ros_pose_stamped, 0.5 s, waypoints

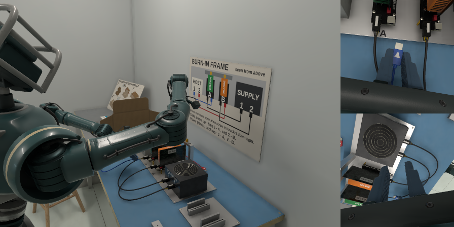R 565 -162 289, -1 -1 -100, -97 -26 1, 26. L 548 119 77, 58 -31 -76, -46 -89 2, 15. Base. Camera -122 -772 669, 69 66 -31, 69 -72 0
right_pose: {position: {x: 0.5655, y: -0.1625, z: 0.2890}, orientation: {x: 0.793, y: -0.609, z: 0.001, w: 0.006}}
right_gripper: {position: 0.0260}
left_pose: {position: {x: 0.5479, y: 0.1193, z: 0.0767}, orientation: {x: 0.912, y: -0.216, z: 0.338, w: 0.091}}
left_gripper: {position: 0.0146}
base: {forward: 0.0000, left: 0.0000, turn_left: 0.000}

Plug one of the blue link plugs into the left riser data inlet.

right_pose: {position: {x: 0.5655, y: -0.1626, z: 0.2889}, orientation: {x: 0.793, y: -0.609, z: 0.000, w: 0.006}}
left_pose: {position: {x: 0.5840, y: 0.1181, z: 0.0488}, orientation: {x: 0.924, y: -0.157, z: 0.342, w: 0.070}}
left_gripper: {position: 0.0000}
base: {forward: 0.0001, left: 0.0000, turn_left: 0.000}
